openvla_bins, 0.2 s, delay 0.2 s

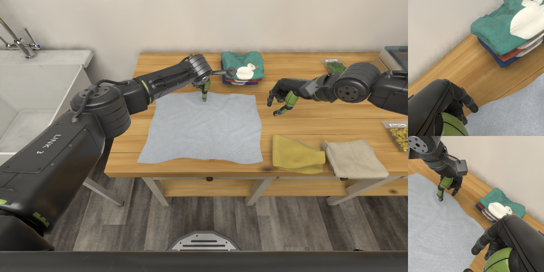R 217 -89 597, -26 54 80, -35 -82 45, 12, tips 15 28 124, 15 66 125, 6 44 74, -10 40 66, -21 39 60. L 2 -175 775, 2 55 84, 0 84 -55, 29, tips 15 -16 124, 15 -77 125, 6 -43 74, -10 -41 66, -22 -39 60. Base. Head 0 56. Camera 1427, 0 -55 -83

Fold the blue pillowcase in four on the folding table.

128 128 128 128 128 128 31 128 128 128 128 128 128 128 128 128 128 128 128 128 128 128 128 130 134 129 128 128 77 128 128 128 128 128 128 128 128 128 128 128 128 128 128 128 128 128 128 128 128
